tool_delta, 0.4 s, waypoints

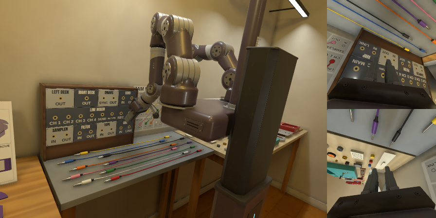R 230 326 1208, 37 75 54, -91 18 38, 22. L -144 264 914, -52 78 34, -51 3 -86, 22. Base. Camera 456, 3 21 98, 99 -12 0

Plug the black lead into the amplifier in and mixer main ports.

R544556522515505547500 L495508507490497493500 B500500500
